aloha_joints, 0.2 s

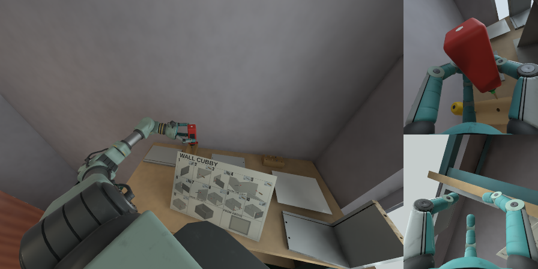R joints -26 39 -37 120 -46 -52 20, 335 -242 822, 92 1 -39, 5 99 14, 50, tips 0 -33 146, 29 16 147, -28 16 146. L joints 6 59 6 78 151 -77 34, 503 447 1055, 62 -74 -25, -76 -65 0, 27, tips 0 46 145, 12 -5 141, 4 -5 142. Torso joints 463. Base. Head 39 39. Camera 90 56 1511, 61 49 -63, 63 -78 0
[0.099, 1.036, 0.105, 1.368, 2.634, -1.342, 0.594, 0.19, 0.000, 0.046, 0.145, 0.012, -0.005, 0.141, 0.004, -0.005, 0.142, -0.446, 0.689, -0.638, 2.091, -0.797, -0.915, 0.349, 0.35, 0.000, -0.033, 0.146, 0.029, 0.016, 0.147, -0.028, 0.016, 0.146, 0.463, 0.000, 0.000, 0.000, 0.681, 0.674]

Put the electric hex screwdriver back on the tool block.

[0.175, 0.957, 0.168, 1.176, 2.641, -1.512, 0.669, 0.25, 0.000, -0.005, 0.121, -0.026, 0.015, 0.102, 0.038, 0.021, 0.090, -0.447, 0.689, -0.637, 2.093, -0.796, -0.916, 0.350, 0.35, 0.000, -0.034, 0.147, 0.028, 0.016, 0.147, -0.028, 0.016, 0.146, 0.463, 0.000, 0.000, 0.000, 0.681, 0.674]
